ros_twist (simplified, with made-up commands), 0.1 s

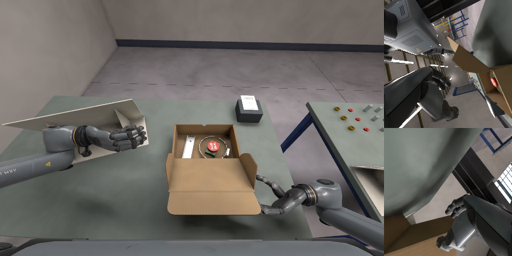R 282 -214 127, 50 85 14, -82 52 -22, 58, tips 17 10 124, 27 84 125, 6 85 124, -16 85 121. L 431 186 244, 63 -75 -21, 70 67 -25, 53, tips 18 -14 124, 27 -82 125, 6 -85 124, -16 -86 121. Base. Head 0 52. Camera 125 0 659, 61 0 -79, 0 -100 0

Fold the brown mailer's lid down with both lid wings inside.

right_twist: {linear: {x: 0.075, y: 0.099, z: 0.117}, angular: {x: 0.02, y: 0.22, z: 0.00}}
right_gripper: {position: 0.060}
right_thumb: {thumb_x: 0.000, thumb_y: 0.000, thumb_z: 0.000}
right_index: {index_x: 0.000, index_y: 0.000, index_z: 0.000}
right_middle: {middle_x: 0.000, middle_y: 0.000, middle_z: 0.000}
right_ring: {ring_x: 0.000, ring_y: 0.000, ring_z: 0.000}
left_twist: {linear: {x: -0.006, y: -0.008, z: -0.002}, angular: {x: 0.00, y: 0.00, z: 0.00}}
left_gripper: {position: 0.053}
left_thumb: {thumb_x: -0.007, thumb_y: 0.131, thumb_z: 0.008}
left_index: {index_x: 0.007, index_y: -0.073, index_z: 0.010}
left_middle: {middle_x: 0.000, middle_y: -0.041, middle_z: 0.017}
left_ring: {ring_x: 0.000, ring_y: 0.000, ring_z: 0.000}
cmd_vel: {linear: {x: 0.000, y: 0.000}, angular: {z: 0.00}}
head: {pan: 0.00, tilt: 0.00}
